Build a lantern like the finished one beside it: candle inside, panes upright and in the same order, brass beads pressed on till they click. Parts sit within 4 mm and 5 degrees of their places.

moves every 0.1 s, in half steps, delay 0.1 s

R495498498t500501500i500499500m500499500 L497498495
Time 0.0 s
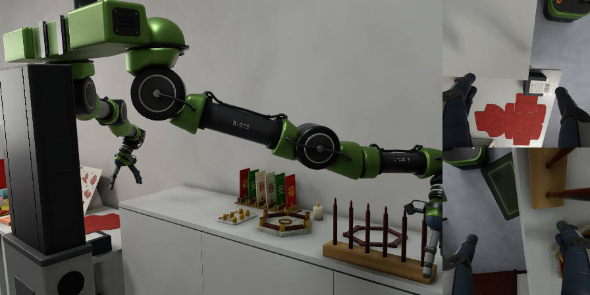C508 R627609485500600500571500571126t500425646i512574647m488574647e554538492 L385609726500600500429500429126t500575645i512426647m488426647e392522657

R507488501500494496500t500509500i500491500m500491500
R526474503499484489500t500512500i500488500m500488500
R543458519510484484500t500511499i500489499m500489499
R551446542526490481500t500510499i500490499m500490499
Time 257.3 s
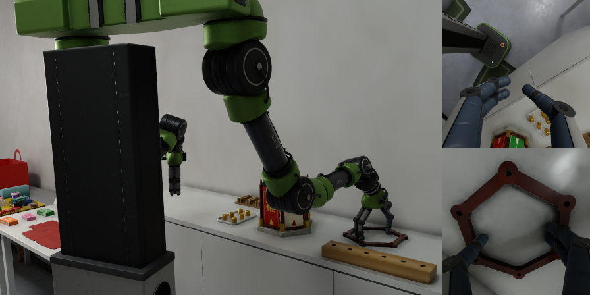C508 R624626584500600500405500469097t500442645i512556647m488556647e544574519 L457591610498600491493509599019t500519645i512482647m488482646e417586543

Rm500511499
R497500499500500500500t500493499i500505499m500511497
Rm500511497
Rt500491498i500505499m500511496
Rt500489497i500506499m500512496
Rt500488497
Rt500487497i500507499m500513496
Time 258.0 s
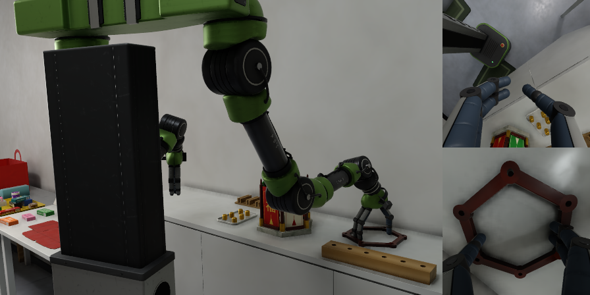C508 R624626584500600500405500469106t500439647i512562648m488562648e544574519 L457591610498600491493509599019t500519645i512482647m488482646e417586543

Rt500486496i500508498m500514495
Rt500485496
R499492498t500484495i500509497m500515495
R499478498t500483494i500510497m500516494
R499458498t500483494m500517494
R499440498t500482493i500511496m500518494
R496442497t500481493i500512496
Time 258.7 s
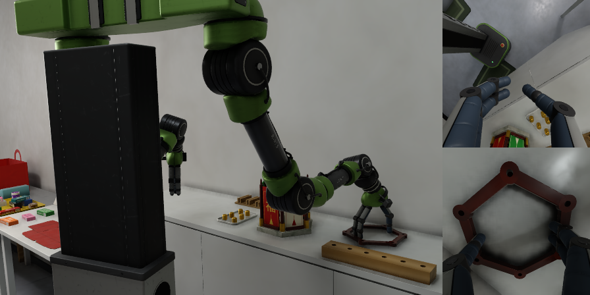C508 R624623584500600500405500469106t500438647i512562648m488562648e545573520 L458591610498600491493509599019t500519645i512482647m488482646e417586543

R496460497t500480492i500513495m500519493
Rt500479492i500514496m500520493
R497492499t500478492m500521493
Ri500515495m500522492
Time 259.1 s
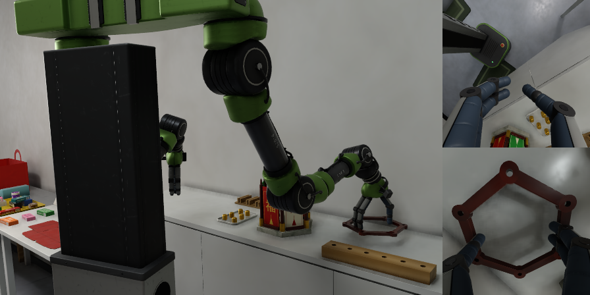C508 R624617584500600500405500469106t500438646i512562647m488561648e545573520 L457591610498600491493509599019t500519645i512482647m488482646e417586543

Rt500477491i500516495
Rt500476491i500517495m500523492
Rt500475490i500518494m500524491
Rt500474490m500525491
Rt500473489i500519493m500525490
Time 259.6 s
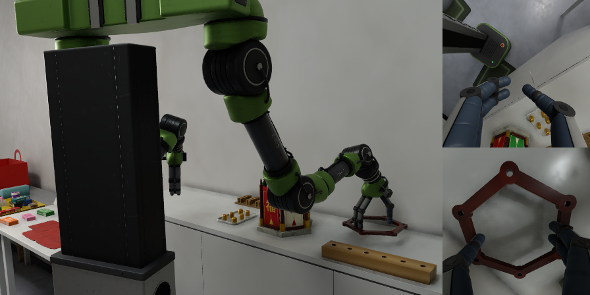C508 R624617584500600500405500469106t500438646i512561647m488561647e545573520 L457591610498600491493509599019t500519645i512482647m488482646e417586543

Ri500520493m500526490
Rt500472488i500521493m500527489
R496494500t500471488
R484476499504494498500t500470488i500522493m500528489
R468450498505486496500t500469487i500523492m500529488
R447420497509476491500t500468486m500530488
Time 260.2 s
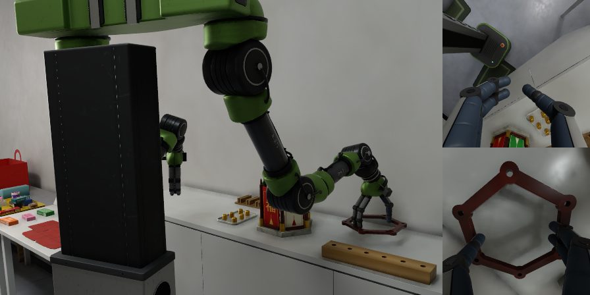C508 R623615584500600501405500468106t500438647i512562648m488561647e545573520 L458591610498600491493509599019t500519645i512482647m488482646e417586543

R432394497510470488500i500524491
R420380496514468487500t500467485i500525491m500531487
R415372499514470487500t500466485m500532487
R411370503514474489500t500465484i500526490m500532486
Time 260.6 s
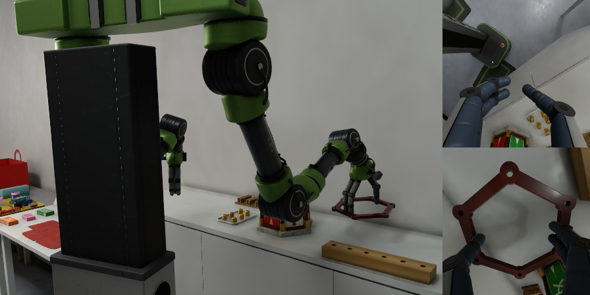C508 R611596584507599508413510452106t500438647i512562648m488562647e537578515 L457591610498600491493509599019t500519645i512482647m488482646e417586543

R410372506513478494500i500527490m500533486
R405382515509482500500t500465483i500528489m500534485
R401394526506484508500
R393416545503486514500i500529488m500535484
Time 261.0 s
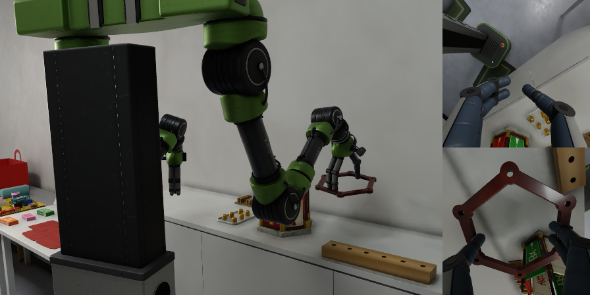C508 R597577587508598515419515443106t500438647i512562648m488562647e534578516 L457591610498600491493509599019t500519645i512482647m488482646e417586543

R385436560500488518500i500529488m500535484
R379454576495490518500i500530488m500536484
R376468584493488517500i500530487m500536483
R375478590489482510500i500530487m500536483
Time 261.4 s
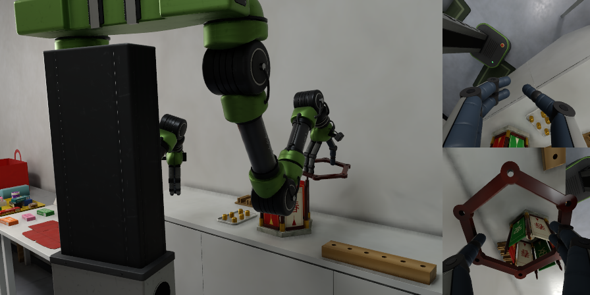C508 R578569598498599514422507438106t500440647i512563648m488563647e533574526 L457591610498600491493509599019t500519645i512482647m488482646e417586543

R375484590487476504500m500536483
R385494580485476496500i500530486m500536482
R402504568483482493500i500531486m500537482
R430520547485490492500
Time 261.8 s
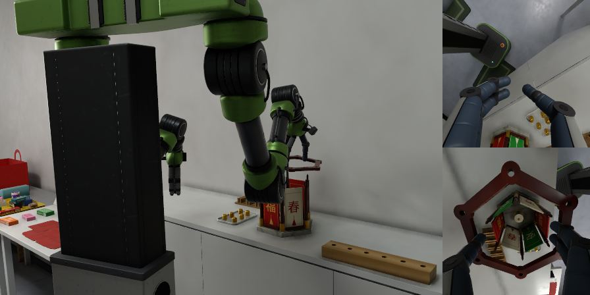C508 R561567611496600506429502429106t500440647i512564647m488564647e529571535 L457591610498600491493509599019t500519645i512482647m488482646e417586543

R456532528488496494500i500531486
R477544511494500496500m500537481
R490546503i500531485
R497534499m500538481
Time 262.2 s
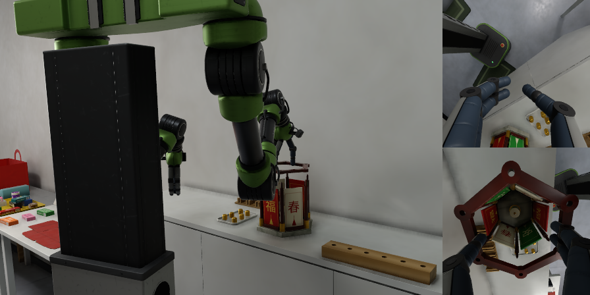C508 R554574616499600500431499428106t500440647i512564647m488564647e524570537 L457591610498600491493509599019t500519645i512482647m488482646e417586543

R501518497i500532485
hold
Rm500538480
hold
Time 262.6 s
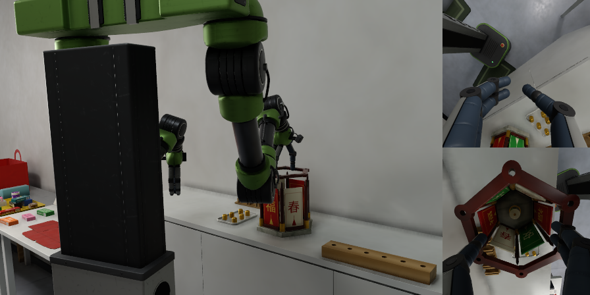C508 R554576616500600500431500428106t500441647i512565647m488565647e523571536 L457591610498600491493509599019t500519645i512482647m488482646e417586543

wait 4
R500498496i500532485
hold
Rm500538479
R501498497t500461483
hold
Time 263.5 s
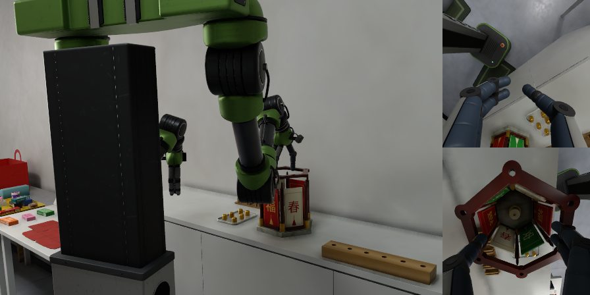C508 R554576616500600500431500428106t500441647i512565647m488565647e523571536 L457591610498600491493509599019t500519645i512482647m488482646e417586543

hold
hold
R503500501502502499500
R508500503503502496500
R508500503
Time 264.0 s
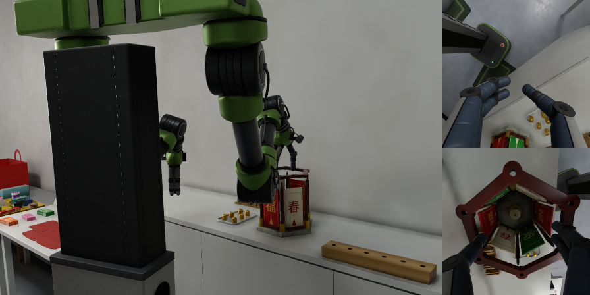C508 R555576616500600500431500428106t500442647i512566647m488566646e524571536 L457591610498600491493509599019t500519645i512482647m488482646e417586543

hold
hold
Rm500537480
R499498498
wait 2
R500506500
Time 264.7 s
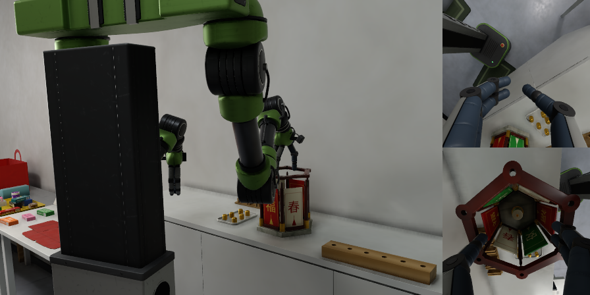C508 R556576617501600501430501428106t500442647i512566647m488566646e524571536 L457591610498600491493509599019t500519645i512482647m488482646e417586543

R498516501501500497500
R498522501
R499522498
R499522498m500537481
